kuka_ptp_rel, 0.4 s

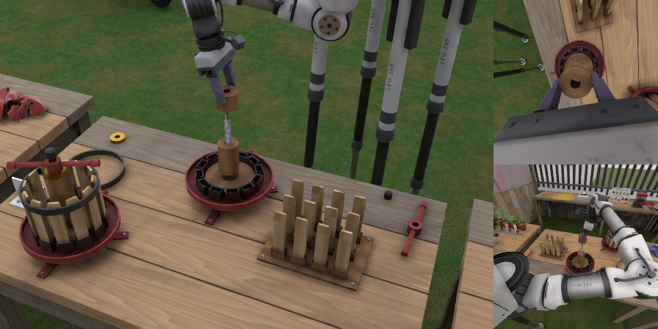R joints 53 100 -74 108 -61 94 -59, 665 70 330, -13 23 -96, 88 48 0, 55. Torso joints 666. Base. Camera 1329 1016 1016, -48 -62 -62, -79 61 -1

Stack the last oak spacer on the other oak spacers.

PTP_REL {A1 0.60, A2 -1.08, A3 -2.97, A4 1.90, A5 -2.37, A6 -2.68, A7 -0.34}
GRIP(44.9)
SET_torso({t1 -1.8})
